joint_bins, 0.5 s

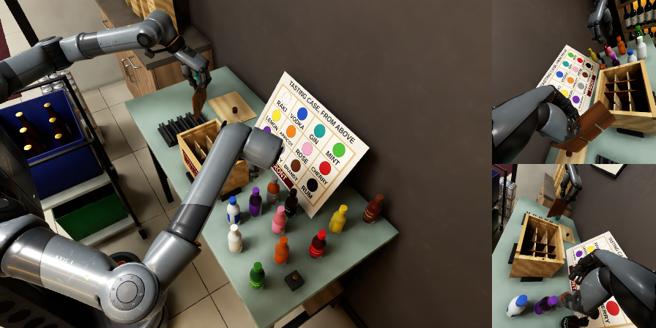R joints 50 67 -34 93 95 -70 -23, 637 -264 235, 0 1 -100, 60 80 0, 27, tips 17 26 123, 26 69 124, 6 70 124, -13 40 65. L joints 64 53 -45 92 82 -67 -4, 671 115 259, 3 -2 -100, -64 77 -3, 0, tips 17 -39 123, 24 -54 124, 6 -53 124, -14 -42 57. Torso joints 655. Base. Camera 314 -704 911, 35 53 -77, 83 -56 -1

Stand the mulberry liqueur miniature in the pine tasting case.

121 103 123 93 138 121 57 92 128 128 128 128 128 128 128 128 128 128 128 128 143 104 136 111 165 105 63 1 128 128 128 128 128 128 128 128 128 128 128 128 128 128 128 128
